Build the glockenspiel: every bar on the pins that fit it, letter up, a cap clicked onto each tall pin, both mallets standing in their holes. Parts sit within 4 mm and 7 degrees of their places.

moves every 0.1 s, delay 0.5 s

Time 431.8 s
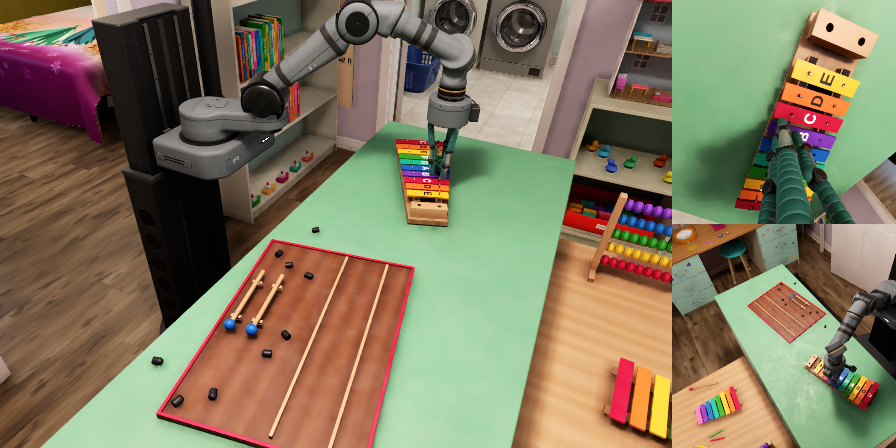C536 R573658524499600499442499419021e518567529

R464503458500520501500
R464504457500519501500
R464504456500519502500
R464503457500519502500
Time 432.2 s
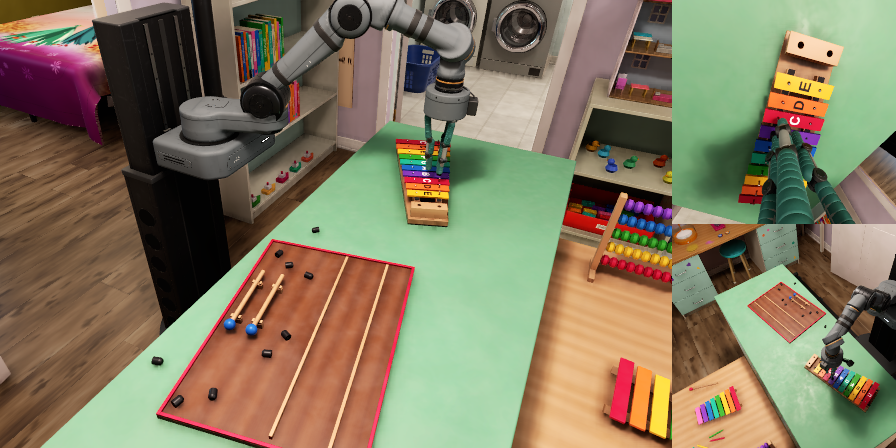C536 R568651516498600499433499426021e513562525

R464503457500520502500
R464503457500520501500
R464504457500519501500
R465504457499519501500
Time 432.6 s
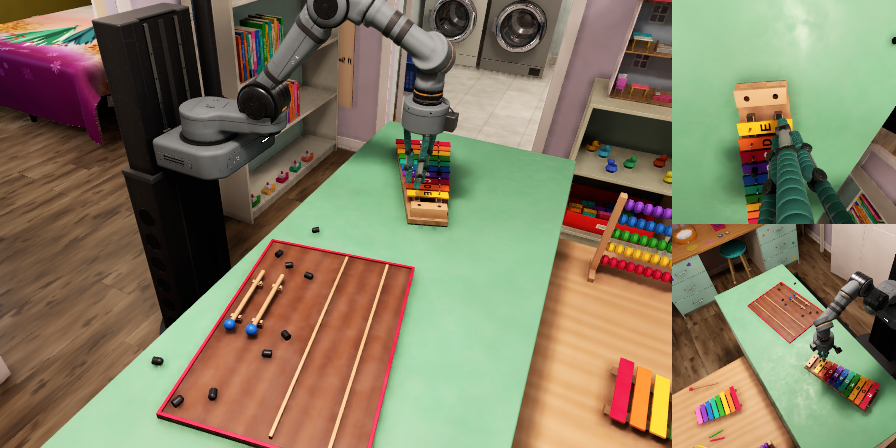C536 R552652498498600501414499448021e502556516

R464503457499520502500
R464503457500519502500
R464504457500519502500
R464504457499519501500
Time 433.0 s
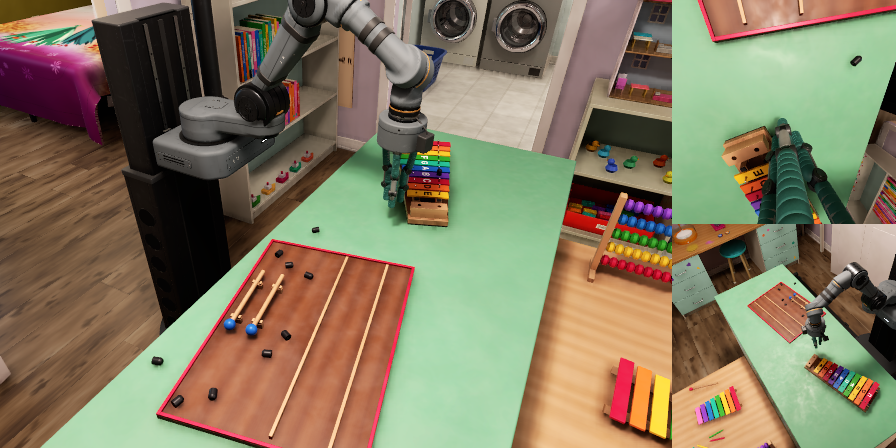C536 R537653480497600502403498476021e494553506

R464504457499519501500
R464503458499519502500
R466504459499519502500
R471505464499517501500
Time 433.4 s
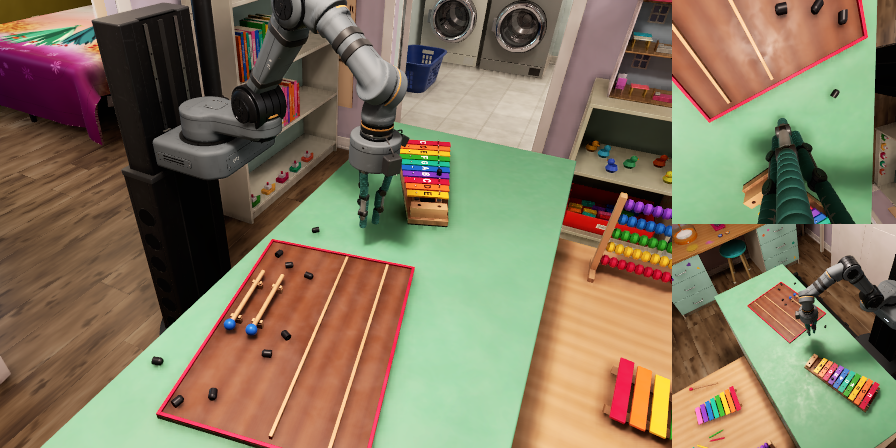C536 R521655462496600503400496504021e487553495

R480508476499512501500
R489509488499507501500
R496505496
R499501499
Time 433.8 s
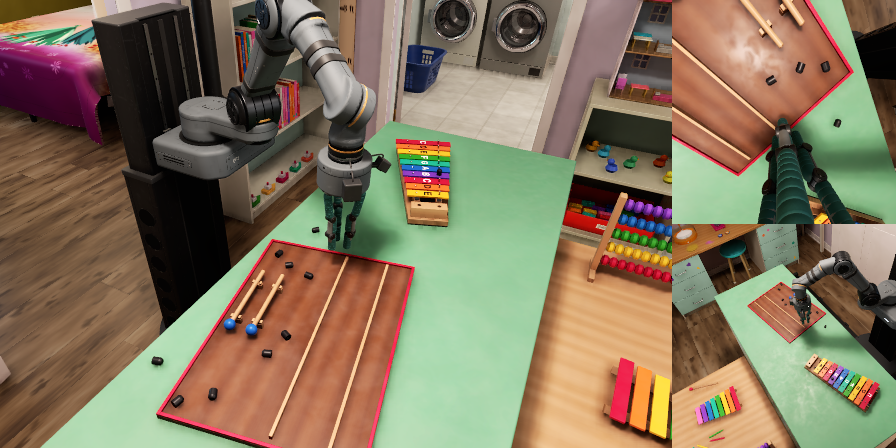C536 R506656443495600504406494533021e481555484

hold
hold
hold
hold
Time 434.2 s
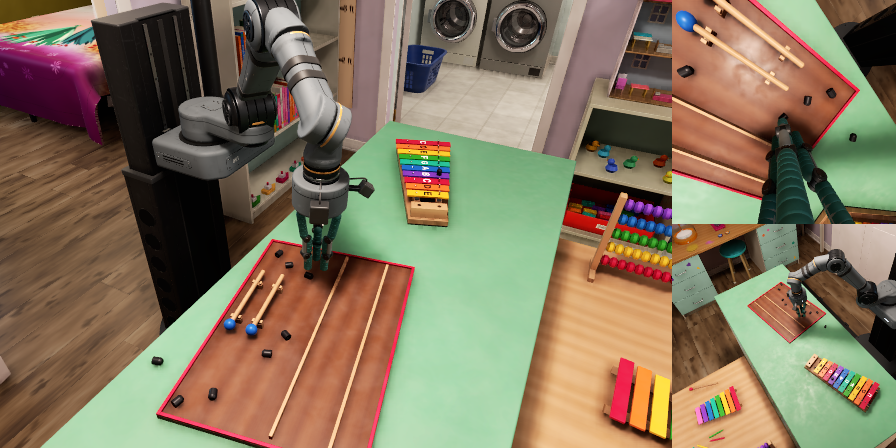C536 R497659432494600504414493550021e477558475

hold
R500501500
R500503499
R500505498
R500505497
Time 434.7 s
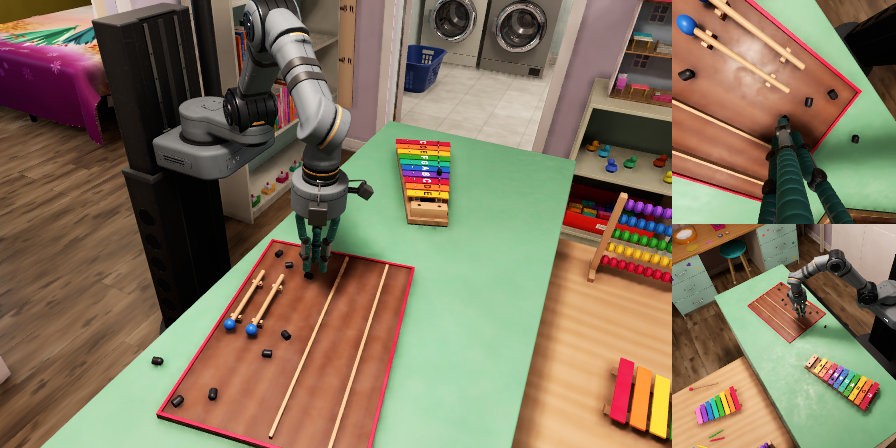C536 R496659432494600504414493550021e477558475

R499505497
R499505497
R500505497
R500505498
R500505500
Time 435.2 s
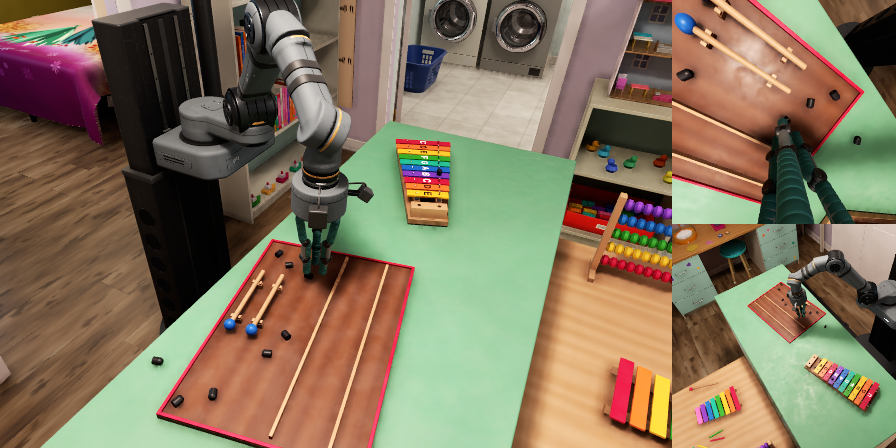C536 R496661432494600504414493550021e477559475

R500505501
R500505500
R500506500
R500505500
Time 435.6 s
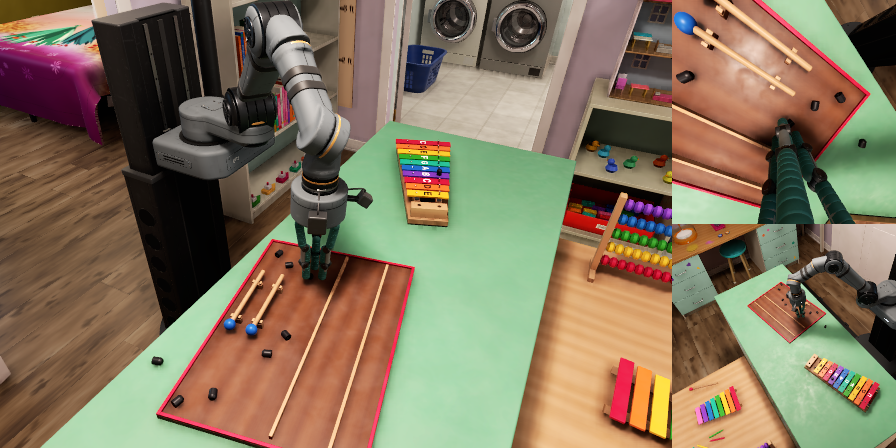C536 R496663430494600504414493550021e478560473

R500504500
R500500500
hold
hold
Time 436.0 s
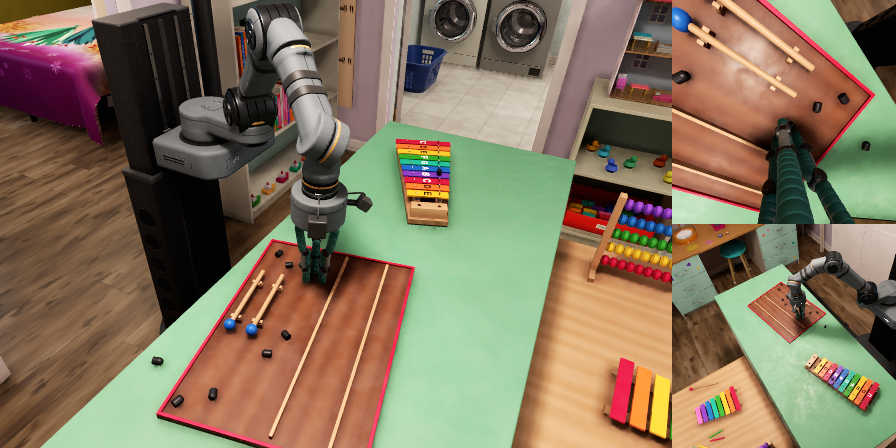C536 R496665430494600504414493550021e478561472

hold
hold
hold
R500500500500500500488
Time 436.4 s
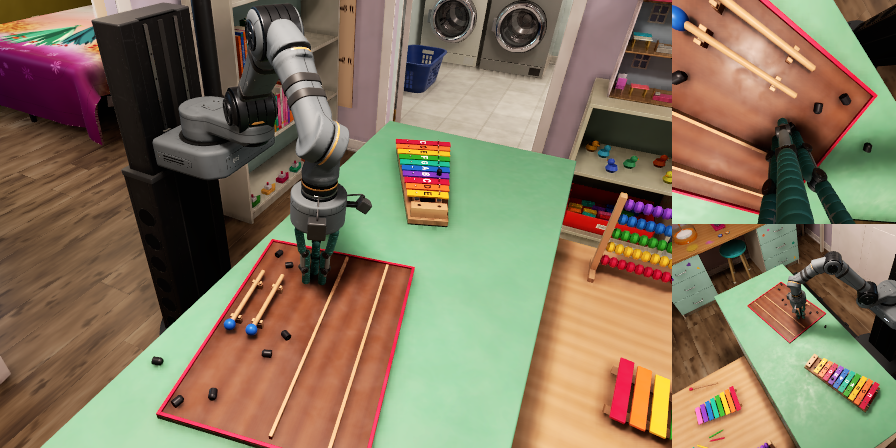C536 R496666431494600504414493550021e478561472

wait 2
R500498501
R501491502501499500500
R504483506502496499500
R511481517506492498500
R518484529509488498500
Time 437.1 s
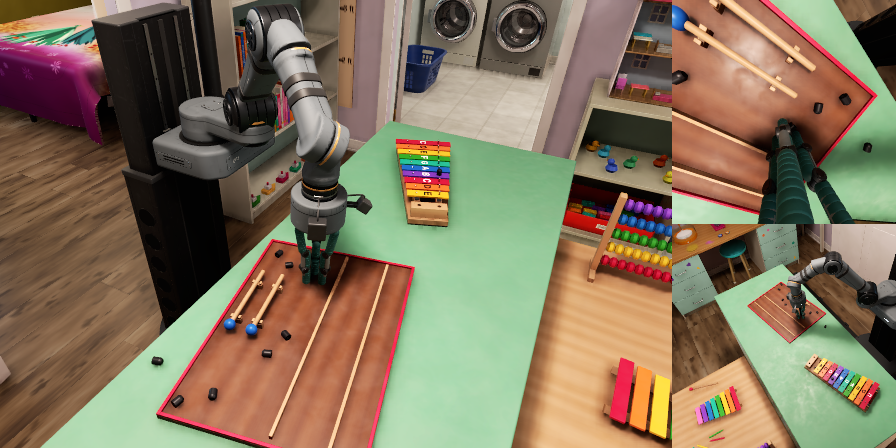C536 R496666431494600504414493550017e478561472

R522490536511486497500
R524494539511485496500
R524496540512485495500
R524497540512485495500
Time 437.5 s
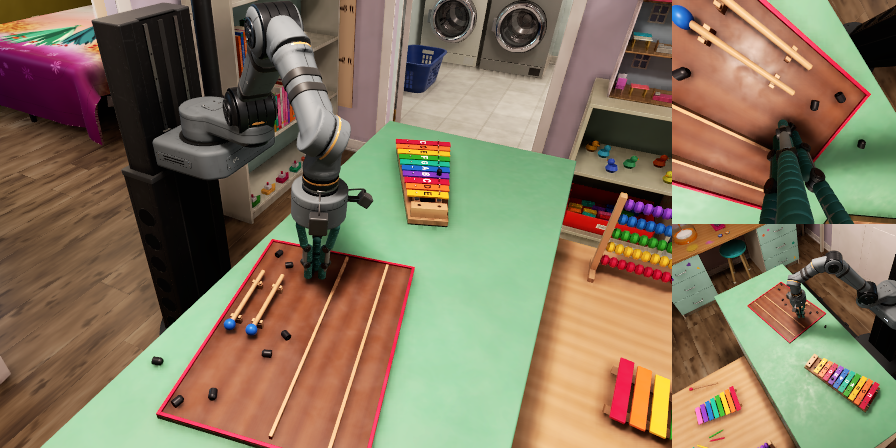C536 R497662432495600505413493548015e478560473

R525497540511485494500
R525497540511485493500
R524496540511486493500
R524497540511486492500
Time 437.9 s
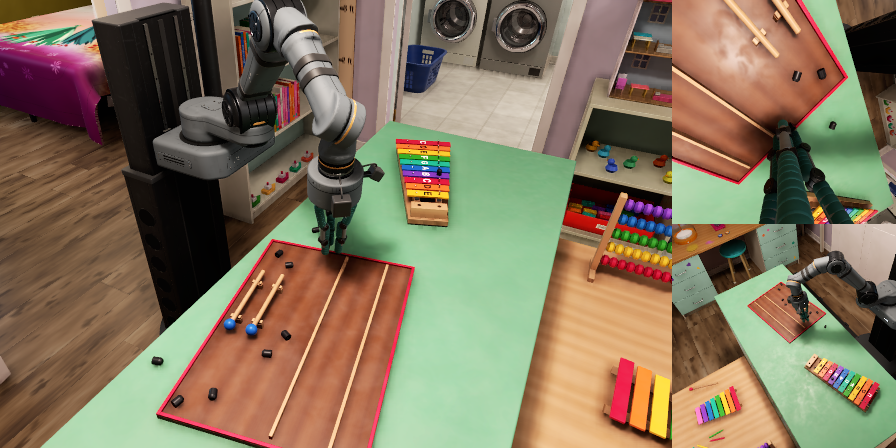C536 R506657446497598518405492529015e480558477

R525497540511486491500
R525497540510486491500
R524497540510487490500
R524497540510487489500
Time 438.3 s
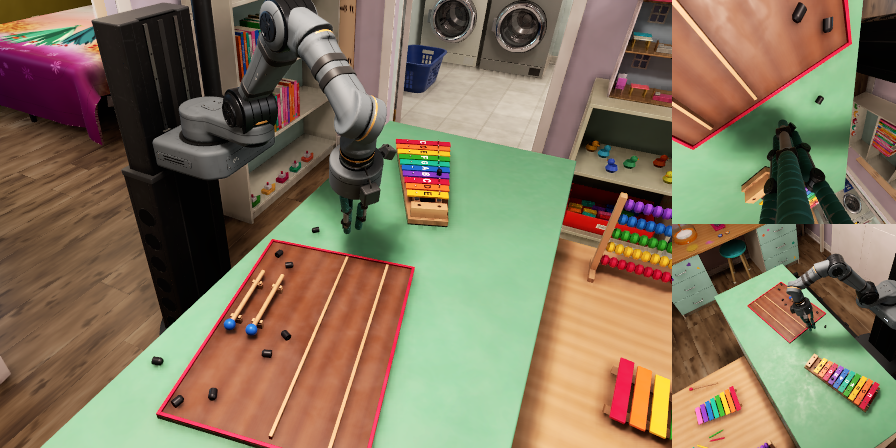C536 R516656463499594533400498505015e485559479

R524497540511487489500
R524497540510487489500
R524497540510488488500
R524496540510489488500
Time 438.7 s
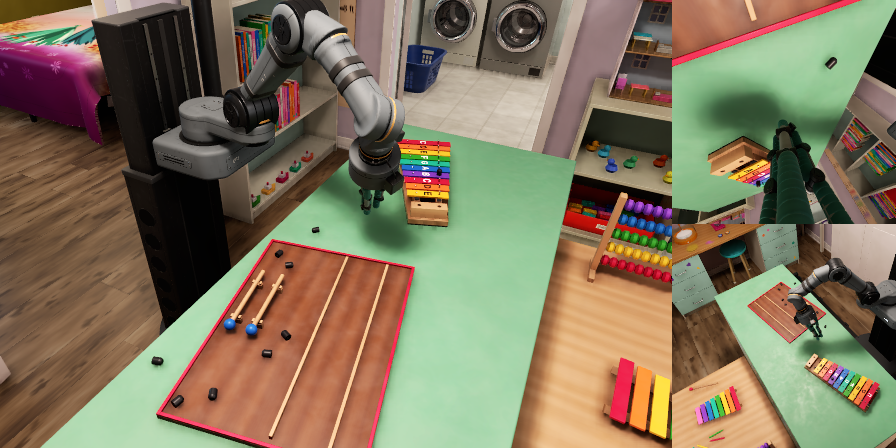C536 R527654480502588547402510485015e490560482

R524497539509490487500
R525497539509490487500
R524497540509490486500
R524497540509490486500
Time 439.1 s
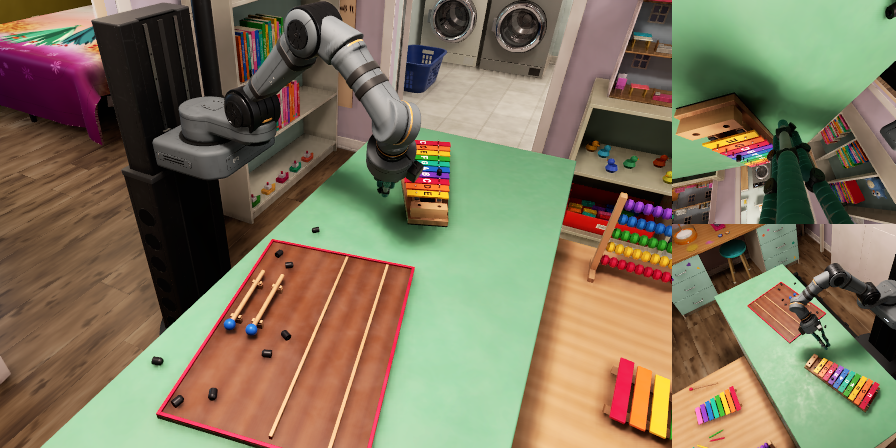C536 R537653497505579561410529469015e496563484

R524497541510491485500
R524497540509491485500
R524497540509492485500
R524497541509493484500
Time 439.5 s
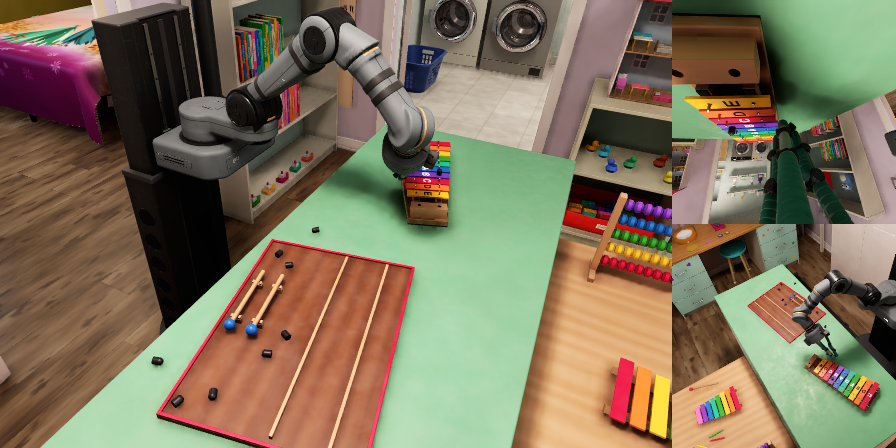C536 R548651515507569572423550460015e503567488

R524497540509494484500
R524497540508494484500
R524497539508494483500
R524497540509495483500
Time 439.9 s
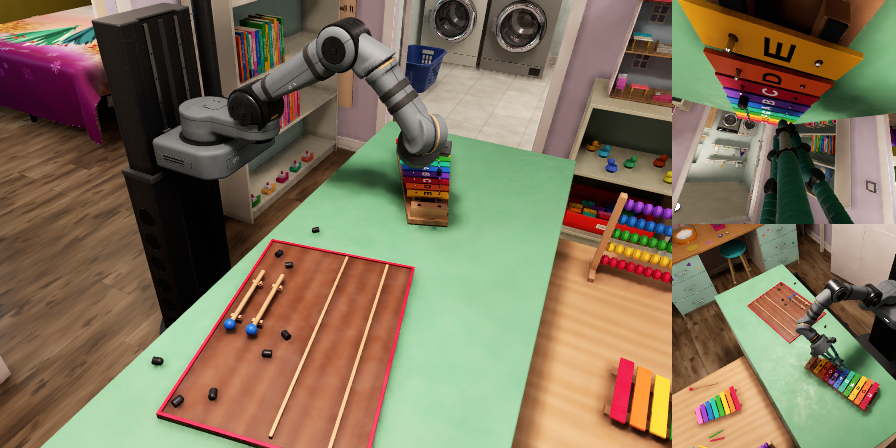C536 R558650532509557582442570458015e511572493

R523498538508496484500
R521499535507497485500
R516503525506498488500
R510507515504499492500
